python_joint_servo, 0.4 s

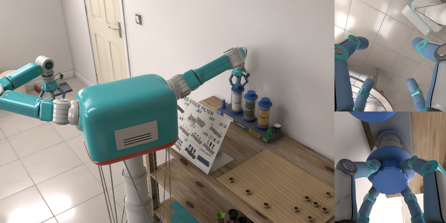R joints 48 105 -79 63 -60 71 98, 283 -766 223, 1 0 -100, 68 73 1, 41, tips 0 -26 122, 26 0 121, 0 28 122, -28 0 122. L joints 76 79 -53 125 -73 98 -31, 355 295 346, 0 0 -100, -9 -100 0, 80, tips 0 46 123, 47 0 123, 0 -47 123, -46 0 123. Torso joints 582. Base. Camera -1408 338 1259, 80 -30 -52, -38 -92 -5
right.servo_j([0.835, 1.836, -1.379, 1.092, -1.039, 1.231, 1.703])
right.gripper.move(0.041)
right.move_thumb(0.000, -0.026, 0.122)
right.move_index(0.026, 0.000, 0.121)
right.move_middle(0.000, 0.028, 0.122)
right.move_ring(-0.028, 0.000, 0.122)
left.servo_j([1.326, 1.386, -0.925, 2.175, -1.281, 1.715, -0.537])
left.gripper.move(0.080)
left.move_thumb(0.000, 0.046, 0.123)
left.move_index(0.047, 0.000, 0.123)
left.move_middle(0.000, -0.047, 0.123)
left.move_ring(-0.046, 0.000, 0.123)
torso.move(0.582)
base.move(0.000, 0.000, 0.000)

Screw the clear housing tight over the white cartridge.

right.servo_j([1.024, 1.833, -1.591, 1.082, -1.023, 1.223, 2.514])
right.gripper.move(0.026)
right.move_thumb(0.000, -0.007, 0.112)
right.move_index(-0.002, 0.000, 0.107)
right.move_middle(0.000, -0.003, 0.106)
right.move_ring(0.003, 0.000, 0.106)
left.servo_j([1.328, 1.385, -0.925, 2.175, -1.280, 1.716, -0.535])
